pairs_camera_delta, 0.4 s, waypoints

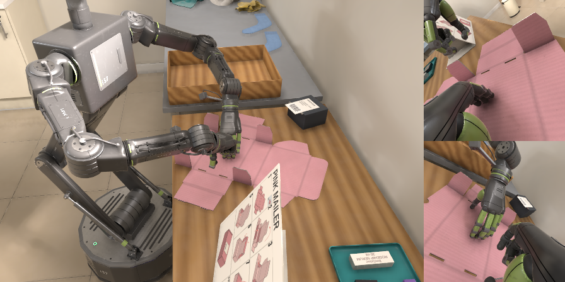R 28 57 1150, 11 70 71, 50 -66 57, 28, tips 16 17 107, 16 77 108, 6 43 74, -10 40 66, -21 39 59. L 54 19 1325, 3 80 60, 5 -60 80, 96, tips 17 11 122, 21 -106 124, 4 -105 125, -13 -107 122, -29 -105 102. Base. Camera 1639, -3 -78 -62

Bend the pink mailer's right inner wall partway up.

R: position x=-58 y=+62 z=-40 rotation rx=-0.8 ry=+1.2 rz=+2.4 grip=+1 thumb thumb_x=+0 thumb_y=+0 thumb_z=+0 index index_x=+0 index_y=+0 index_z=+0 middle middle_x=+0 middle_y=+0 middle_z=+0 little little_x=+0 little_y=+0 little_z=+0 | L: position x=-3 y=+9 z=+13 rotation rx=+2.0 ry=+0.0 rz=+0.9 grip=-9 thumb thumb_x=-3 thumb_y=-3 thumb_z=+1 index index_x=+0 index_y=+0 index_z=+0 middle middle_x=+2 middle_y=+2 middle_z=+2 ring ring_x=+0 ring_y=+0 ring_z=+0 little little_x=+0 little_y=+0 little_z=+0 | base forward=+0 left=+0 turn_left=+0.0
